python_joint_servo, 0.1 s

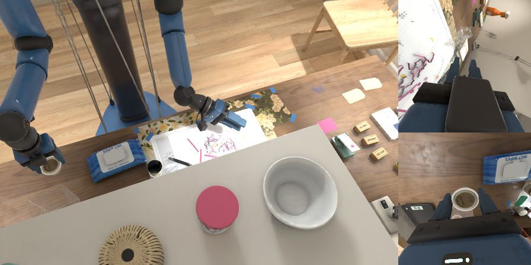R joints 12 -2 106 0 -104 -20, 415 -285 171, 1 0 -100, -14 99 0, 60. L joints -8 -11 79 102 55 12, 456 343 118, 57 73 -38, 23 29 93, 26. Torso joints 803. Camera 890 5 1016, -44 18 -88, 34 94 2
right.servo_j([0.203, -0.038, 1.854, 0.000, -1.810, -0.342])
right.gripper.move(0.060)
left.servo_j([-0.142, -0.184, 1.376, 1.788, 0.966, 0.203])
left.gripper.move(0.026)
torso.move(0.803)

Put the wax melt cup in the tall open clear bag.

right.servo_j([0.206, 0.023, 1.895, 0.000, -1.916, -0.345])
right.gripper.move(0.058)
left.servo_j([-0.142, -0.183, 1.375, 1.789, 0.966, 0.202])
